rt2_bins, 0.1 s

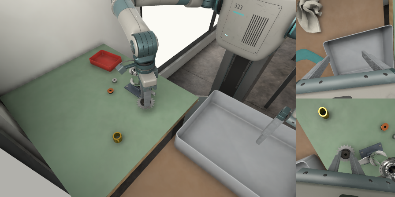R 623 -100 915, 0 0 -100, -43 -90 0, 33. L 542 365 1021, 0 0 -100, 0 -100 0, 128. Base. Camera 927 256 1459, -44 -49 -75, -74 67 -1

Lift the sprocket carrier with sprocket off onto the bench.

0 128 128 126 128 128 128 255 128 128 128 128 128 128 0 128 128 128
